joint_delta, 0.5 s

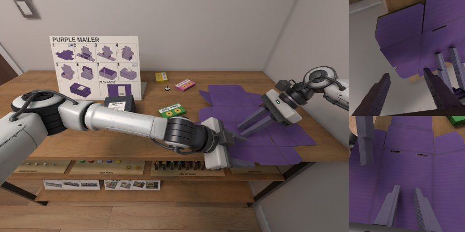R joints 78 51 -76 77 -68 81 -72, 527 -226 19, -3 53 -85, 100 8 1, 29. L joints 81 18 -97 110 -132 32 20, 407 -192 47, 23 -81 -54, 96 10 26, 69. Torso joints 285. Base. Head 6 43. Camera 151 9 419, 73 7 -68, 10 -99 0

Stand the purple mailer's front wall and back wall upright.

R491500494503494492500501 L465497489471478478483500 B500500500
